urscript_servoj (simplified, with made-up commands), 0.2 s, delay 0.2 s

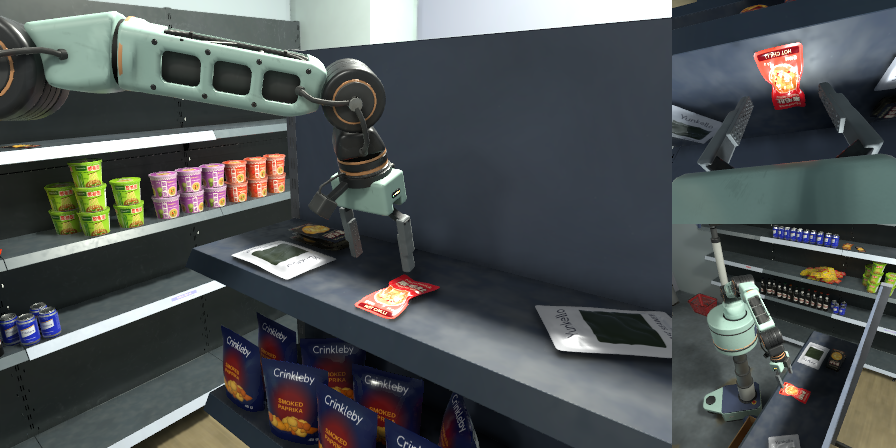R joints 72 52 -5 50 15 67 -44, 284 -726 85, 23 -16 -96, 57 82 0, 80. Torso joints 486. Camera -340 -740 322, 95 12 -29, 12 -99 -2
servoj([1.2535, 0.9050, -0.0812, 0.8665, 0.2646, 1.1659, -0.7702])
rq_move(0)
set_torso([0.486])

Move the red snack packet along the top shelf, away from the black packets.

halt
